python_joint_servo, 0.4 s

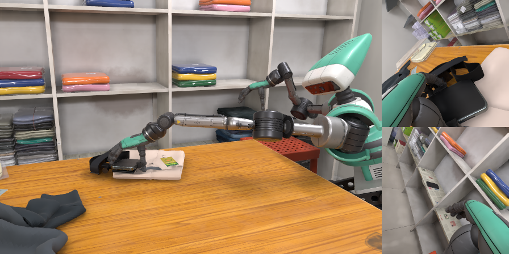R joints 94 42 -36 125 49 -110 52, 560 -153 152, 20 -1 -98, 98 0 20, 96, tips 15 -12 123, 21 106 124, 4 106 125, -13 107 122, -28 104 102. L joints -54 143 60 25 111 -41 5, 821 514 33, 19 7 -98, -93 -30 -20, 96, tips 15 11 123, 21 -99 125, 4 -103 125, -12 -94 121, -28 -94 107. Torso joints 57. Camera 172 1434 484, 39 -88 -27, -91 -41 1
right.servo_j([1.645, 0.732, -0.637, 2.186, 0.860, -1.916, 0.908])
right.gripper.move(0.096)
right.move_thumb(0.015, -0.012, 0.123)
right.move_index(0.021, 0.106, 0.124)
right.move_middle(0.004, 0.106, 0.125)
right.move_ring(-0.013, 0.107, 0.122)
right.move_little(-0.028, 0.104, 0.102)
left.servo_j([-0.944, 2.502, 1.047, 0.429, 1.930, -0.715, 0.082])
left.gripper.move(0.096)
left.move_thumb(0.015, 0.011, 0.123)
left.move_index(0.021, -0.099, 0.125)
left.move_middle(0.004, -0.103, 0.125)
left.move_ring(-0.012, -0.094, 0.121)
left.move_little(-0.028, -0.094, 0.107)
torso.move(0.057)

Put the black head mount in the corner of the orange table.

right.servo_j([1.647, 0.729, -0.639, 2.183, 0.859, -1.917, 0.907])
left.servo_j([-0.959, 2.518, 1.059, 0.393, 1.946, -0.734, 0.058])
left.gripper.move(0.077)
left.move_thumb(0.015, -0.024, 0.128)
left.move_index(0.021, -0.077, 0.126)
left.move_middle(0.004, -0.090, 0.126)
left.move_ring(-0.012, -0.089, 0.121)
left.move_little(-0.028, -0.092, 0.108)
